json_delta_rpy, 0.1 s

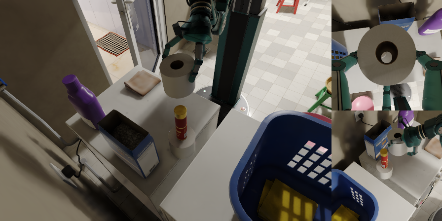R 672 136 366, 44 -7 -90, -57 -80 -22, 113, tips 0 -68 152, 58 34 153, -51 30 153. Camera 1070 430 782, -43 -44 -79, -63 77 -9

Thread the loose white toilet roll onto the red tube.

{"arm": {"position": {"x": 12.2, "y": 10.0, "z": 1.3}, "grip": 0.66}}
